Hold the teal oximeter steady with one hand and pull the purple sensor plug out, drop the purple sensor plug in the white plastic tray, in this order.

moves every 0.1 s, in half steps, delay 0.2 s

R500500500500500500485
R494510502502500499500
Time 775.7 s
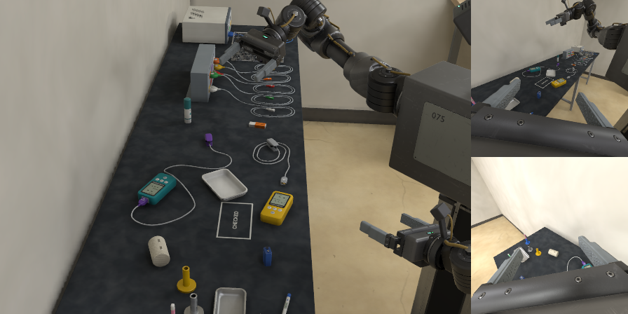C532 R505654601437535431424490564110e566662698 L582689491446519582584521550110e677704428

R485524504505498496500
R471546508508498491500
R457568510511496488500
R446586514515496487500
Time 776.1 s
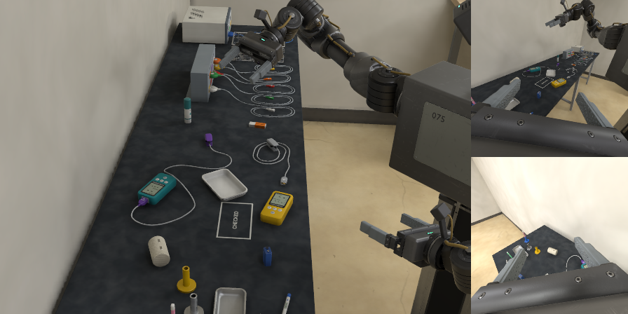C532 R503658601438538431423490563095e566663698 L582689491446519582584521551110e677704428

R442592515515494487500
R440596515517494487500
R440596517517496487500
R442594517516496485500
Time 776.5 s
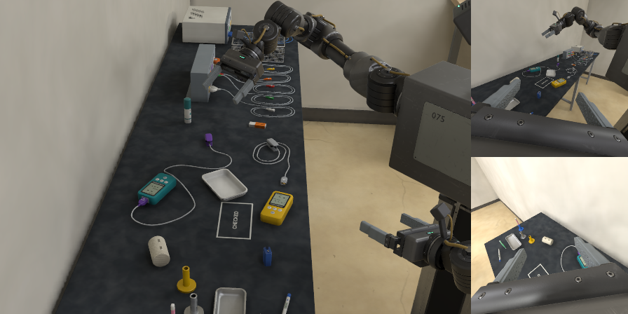C532 R491676604445551434420491559095e564663697 L582689491446519582584521551110e677704428

R442594517516496485500
R442596517519496486500
R442594515519496486500
R440594515517496487500
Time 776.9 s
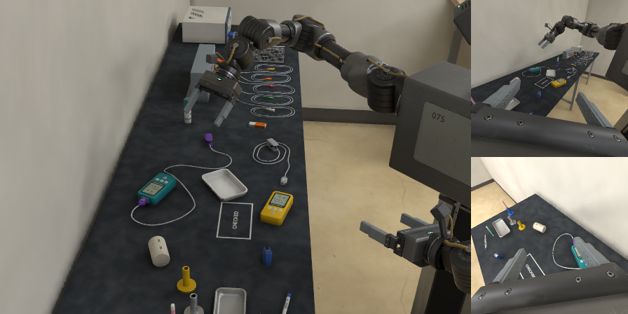C532 R479696608453564439417492555095e556663693 L582689491446519582584521551110e677704428

R440594517517496487500
R442592517516494485500
R442594517518494484500
R440594517519496486500
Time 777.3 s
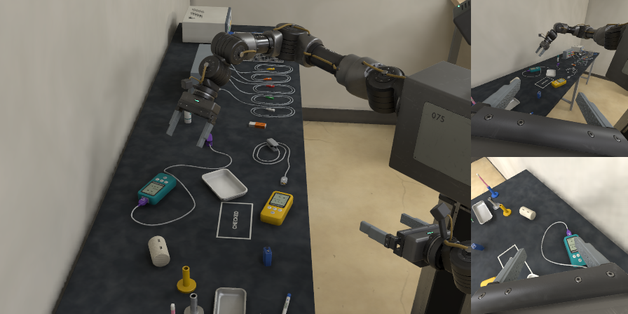C532 R466716611463576446414494551095e545667685 L582689491446519582584521551110e677704428

R440592517517496487500
R444590516517496487500e433536411
R446584514517496487500e439524397
R455566511514498490500e446514401
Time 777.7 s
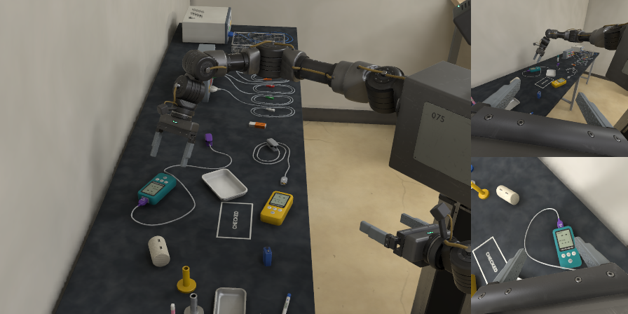C532 R454737615474585454412498547095e531676670 L582689491446519582584521551110e677704428

R469546507510498493500
R483524505
R492508502504500501500
hold
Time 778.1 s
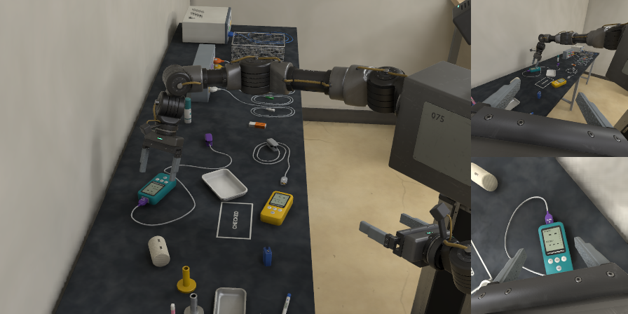C532 R445750617482590461410501544095e520679650 L582689491446519582584521551110e677704428

R500498500
hold
hold
hold
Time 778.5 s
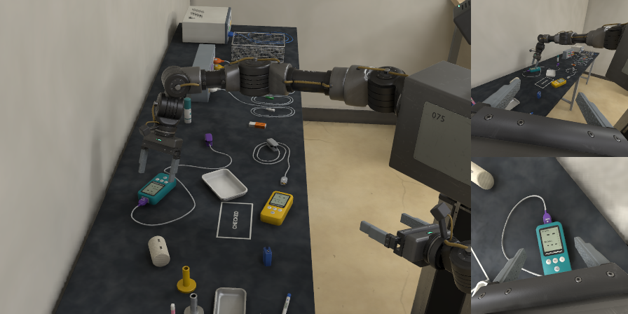C532 R445750617481591462410500544095e518680647 L582689492446519582584521550110e677704428

R500498500
R500498500
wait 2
R499510496
R496522495
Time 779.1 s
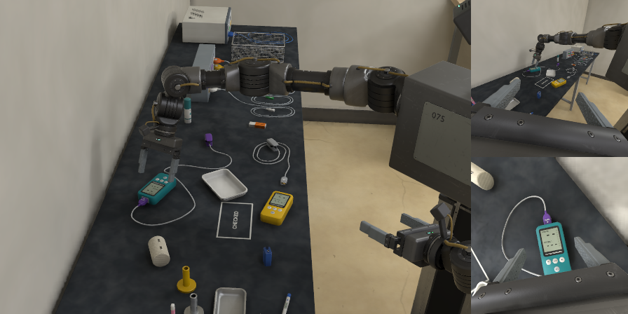C532 R445750617481591462410500545095e518680647 L582689491446519582584521550110e677704428

R493536492
R493542490500502500500
R492540488
R493534490
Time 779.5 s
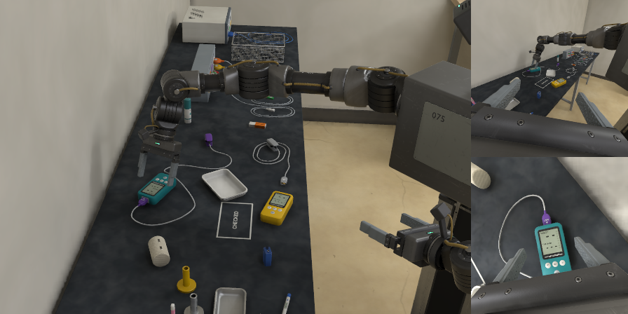C532 R444754616481591462410500545095e518681644 L582689492446519582584521550110e677704428

R493528490
R495522491
hold
R500504500
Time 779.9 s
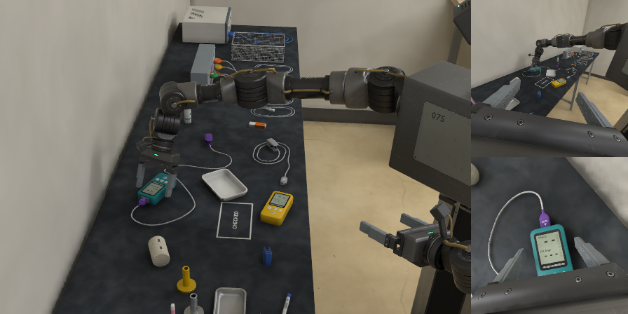C532 R443762614481591462411500545095e516685638 L582689491446519582584521550110e677704428

hold
R501500502500500500460
R500498500500500500460
R499498498500500500460
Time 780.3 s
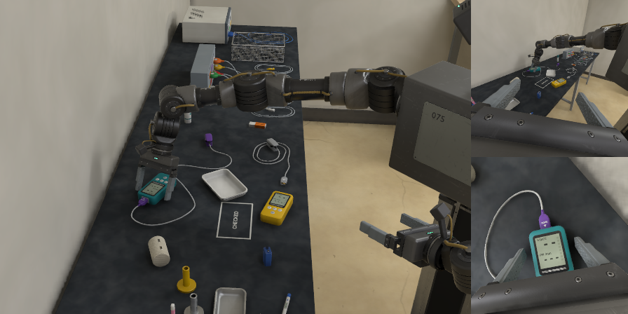C532 R442764613481591462411500545095e516686637 L582689491446519582584521550110e677704428

hold
R500500500500500500460
R502500499500500500460
R502500499500500500490
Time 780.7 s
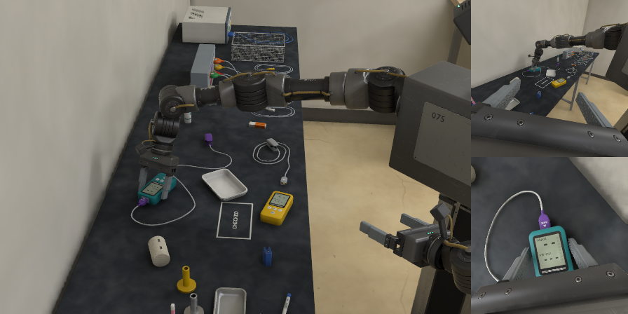C532 R442764613481591462411500545065e516686636 L582689491446519582584521550110e677704428

R500500500500500500490
R501500502500500500490
hold
R500500500
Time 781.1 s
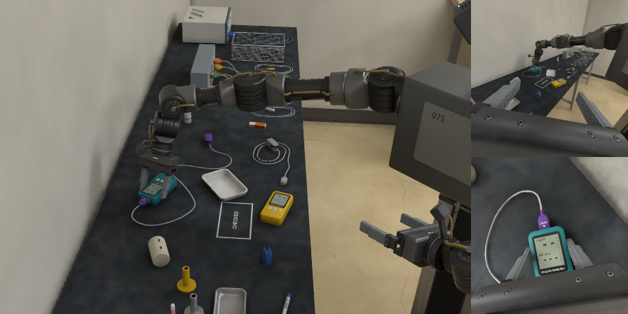C532 R442764613481591462411500545064e516686636 L582689491446519582584521550110e677704428

hold
R500500500
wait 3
R494496485 L491506513500496500485
R485488469 L481516526498492501500
R481464449e485476448 L465528545499488502500
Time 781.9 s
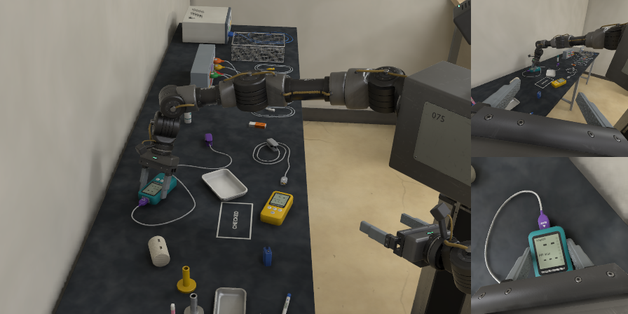C532 R442764613481591462411500545065e516686636 L582689491446519582584521550110e677704428

R485442442e492466471 L453536561497484503500
R503426451499504498500e501460527 L451538568497482503500
R519416465498508499500e512464569 L452536570497482503500
R536432475497516497500e519480588 L450538573497480503500
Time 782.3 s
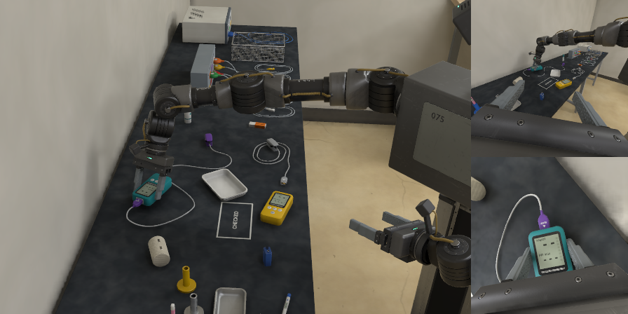C532 R439757604481591463411500545064e513682628 L575695500439519577579523557095e671710432

R546458472494526493500e525498580 L447542576497478503500
R554480470491532492500 L443546577496478501500
R556484469491536490500 L439546578496478501500
R557490473491536490500 L441546577497478503500
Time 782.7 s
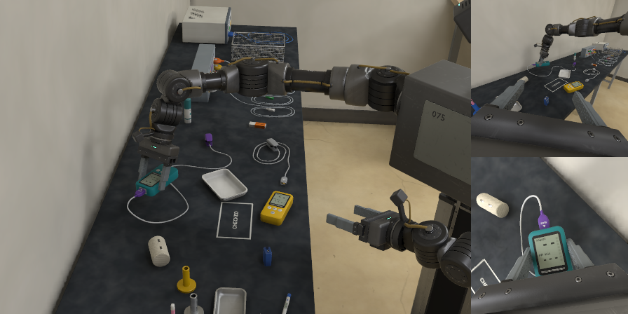C532 R445744597479591463417503556064e517678643 L564703516429519567570526567095e660719441

R557490473491536490500 L442548581497478503500
R557490473491534492500 L444546579495478504500
R557492473493534492500 L444544579495478504500
R555492474493536490500 L443546577497478503500
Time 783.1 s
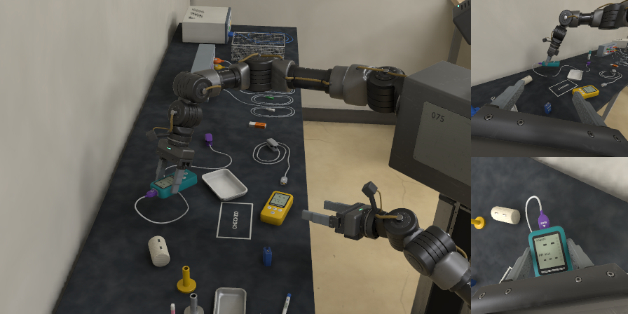C532 R457742591474590464435512575064e522679655 L551713532419519555559529576095e648731458

R555492474493536490500 L443546577496478501500
R556490471491536490500 L445546576496478501500e468522590
R557490473491536490500 L448542573497478503500e453490559
R555492474493536490500 L460536555497482503500e452476535
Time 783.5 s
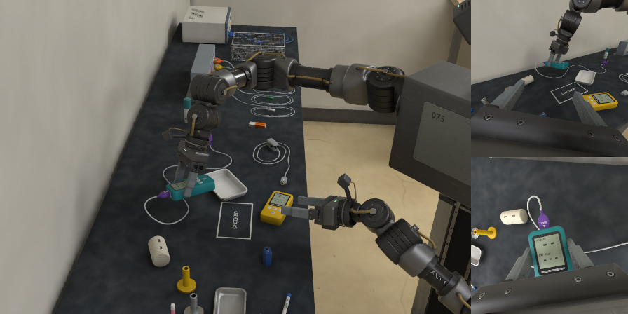C532 R469740586471590466458519589064e524679658 L538722549411519542546532583095e641743481

R554492472493536490500 L472526539497488503500e459474524
R556492471493536492500e491492484 L483514521499492502500e473482514
R556490471493536492500e487486477
R557490473493536490500e485480477
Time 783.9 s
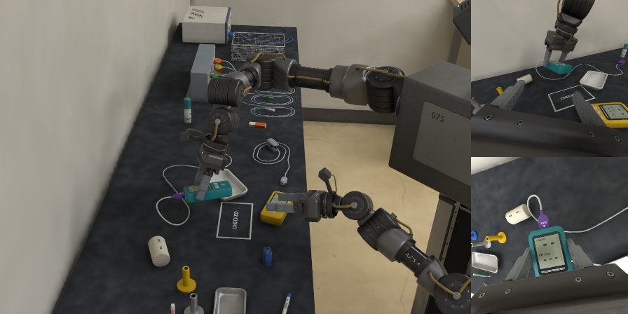C532 R480739580468590469484527595064e523680657 L529729561407519530535535587095e632739490

R557492473493536490500e483476471
R555492474493534492500e482476468
R551492475493532492500e483480461
R544494481495528491500e483482463
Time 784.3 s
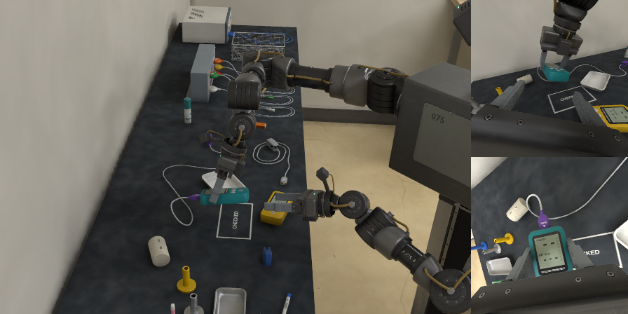C532 R492738574466590473512532594064e520676652 L528730563406518529533535588095e630739491

R532494487496520493500e488480472
R519496493497512497500e494486485
hold
hold
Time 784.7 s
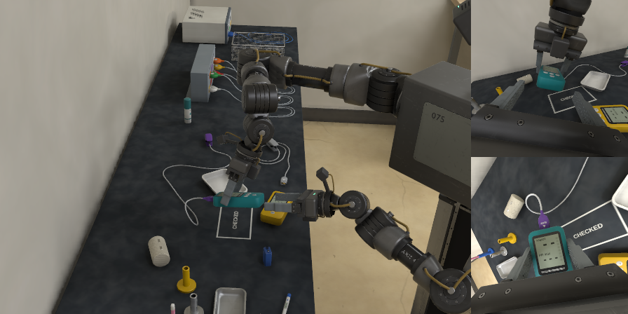C532 R501736570466591476532535588064e517672645 L528730562406518529533535588095e631738491

R500498500
hold
L492502502e489492499
L477506507e475476499
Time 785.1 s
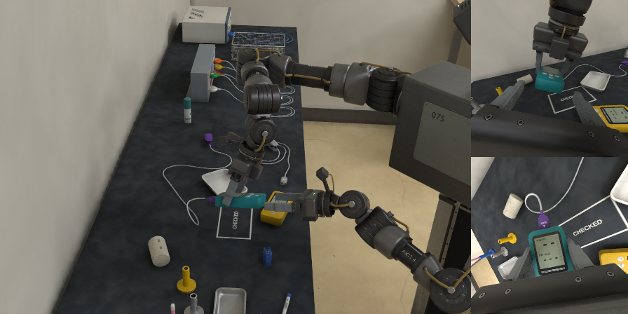C532 R502736570466591477533535587064e517671644 L528730563406518529533535588095e631738491

L460508514e461460503
L451510516e452450508
L451510516e453450511
L460508512e467464514
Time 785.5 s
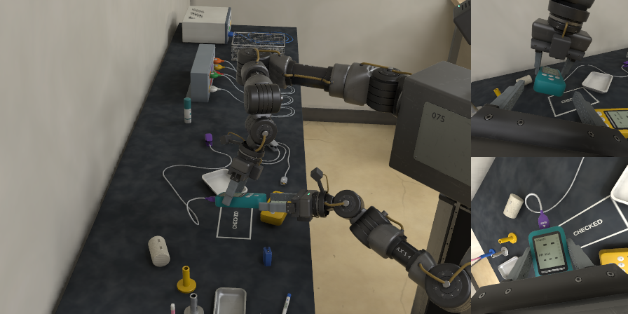C532 R502736570466591476533535587064e517671644 L524731564406518529533535588095e626734491

L475504507
hold
L500498500
L502498499500498500460
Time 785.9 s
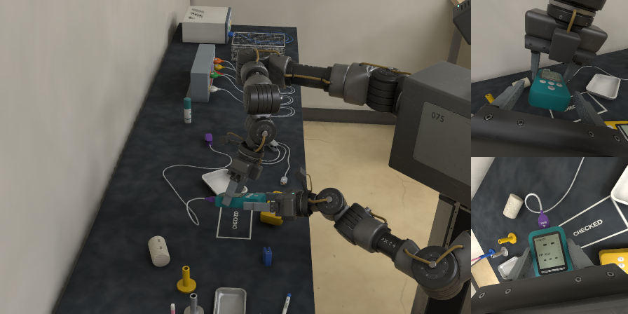C532 R502736570466591476533535587064e517671644 L515733567406518529533535588095e619726494

L500498500500498500460
L501500502500500500460
L502500499500500500460
L502500499500500500460
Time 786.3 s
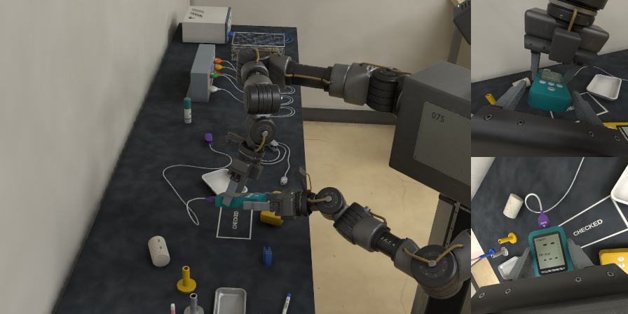C532 R502736570466591476533535587064e517671644 L515733567406518528533535588081e619726494

L502500499500500500490
R500498500500500500519 L502500499500500500490
L502500499500500500490
hold
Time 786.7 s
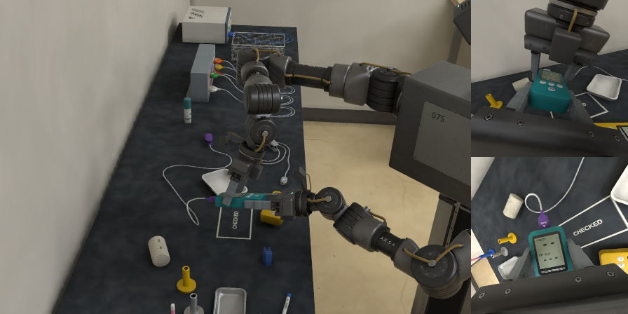C532 R502736570466591477533535588064e517671644 L515733567406518528533535588065e619726494

R502500499
hold
R498502501499498496500
R490504503497496490500
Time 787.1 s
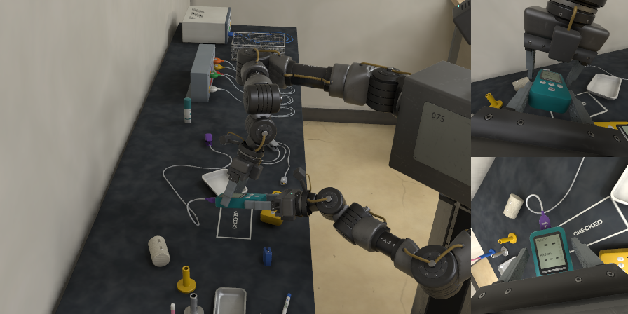C532 R502736570466591476533535588083e517671644 L515733567406519528533535588065e619726494

R481506506496494485500e511492530 Le498500501
R469510509491492478500e514492535
R463510509488490472500
R463512511488488472500
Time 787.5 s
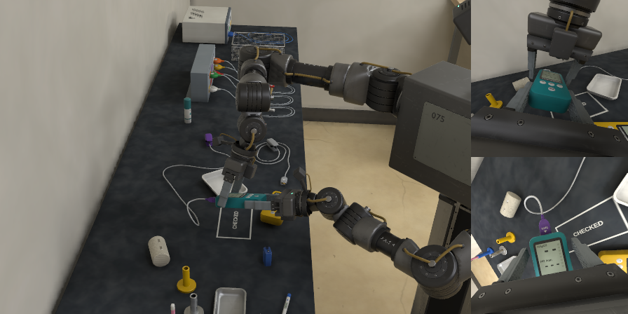C532 R499737571475593473533534588083e518671647 L515733566406519528533535588065e619726494

R469508507489488476500 L500498500
R476506505493492483500
R488502503495496491500
hold
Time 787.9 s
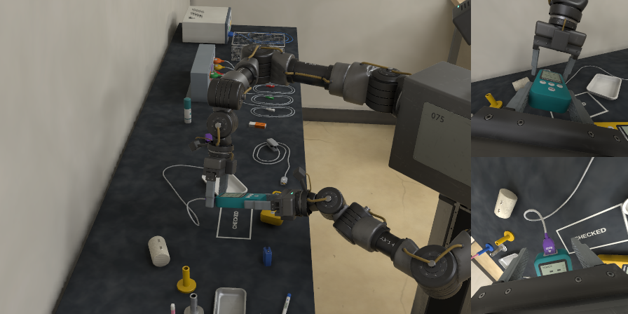C532 R491740572495593465533535588083e520671652 L514733567406519528533535588065e619726494

hold
R500500500500500500500
hold
R500500500500500500460
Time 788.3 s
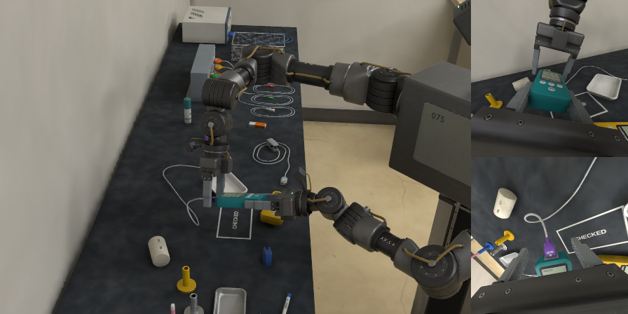C532 R491740573498593463533535588083e520672652 L515733567406519528533535588065e619726494

R502498499500500500460
R502498499500500500460
hold
hold
R500500500500500500460
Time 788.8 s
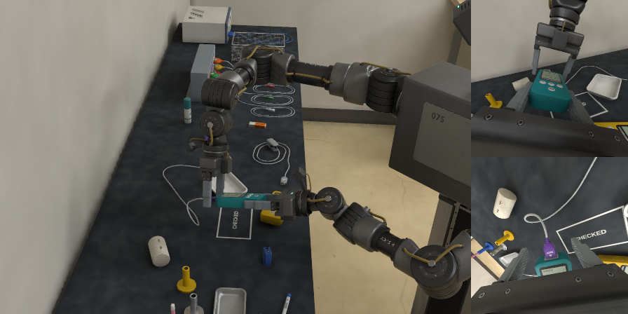C532 R490740573498593463533535588083e520672652 L515733567406519528533535588065e619726494

R500500500500500500460
R502498499500500500460
R502498499500500500468
hold
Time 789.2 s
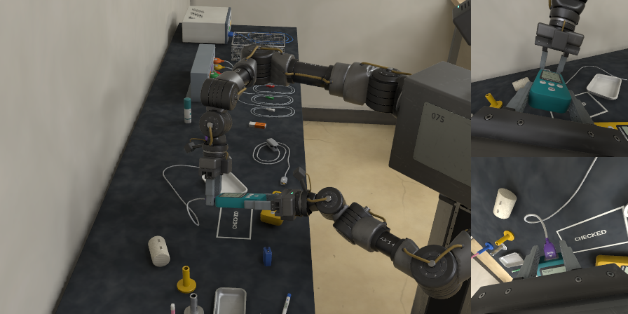C532 R490740573498593463533535588032e520672652 L515733567406519528533535588065e619726494

hold
R496500501
R487502504
R477504507
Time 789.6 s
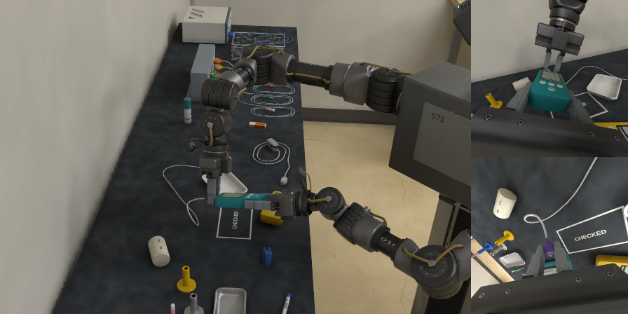C532 R490740573498593463533535588019e520672652 L515733566406518528533535588065e619726494

R468504511
R468504511
R477504507
R485502504
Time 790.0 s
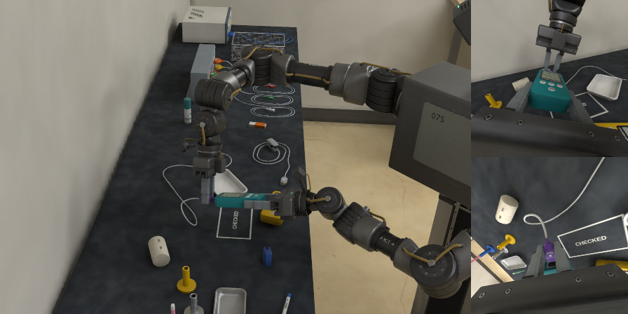C532 R486741574498593463533535588019e520672651 L514733567406519528533535588065e618726494

hold
hold
hold
hold
hold
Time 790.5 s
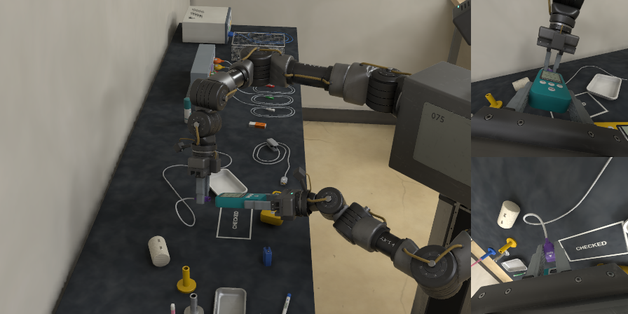C532 R483741575498593463533535588019e519672650 L515733567406518528533535588065e619726494

R502498499
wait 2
R503500503
R507502517503500503500
R514506533507500508500
R522510560510500514500
R528512583514498519500
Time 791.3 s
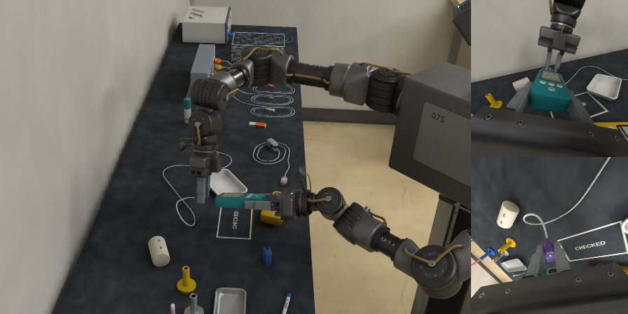C532 R483742576497593464532535588019e520672651 L515733566406518528533535588065e619726494

R534514596517498522500
R535516600517498522500
R536518602517498522500
R536516602517498524500
